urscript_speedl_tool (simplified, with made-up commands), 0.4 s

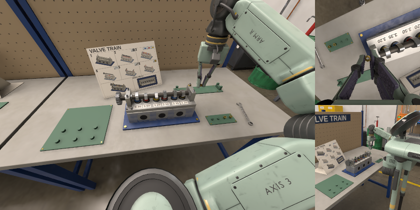R 191 249 391, 0 100 0, -97 0 25, 11. Base. Head -7 45. Camera 459, 0 70 71, 100 0 0

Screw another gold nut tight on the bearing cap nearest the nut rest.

speedl(in_tool([-0.006, 0.047, 0.022, 0.00, 0.00, -0.60]), a=5)
rq_move(236)
set_base([0.000, 0.000, 0.000])
set_head([0.00, 0.00])
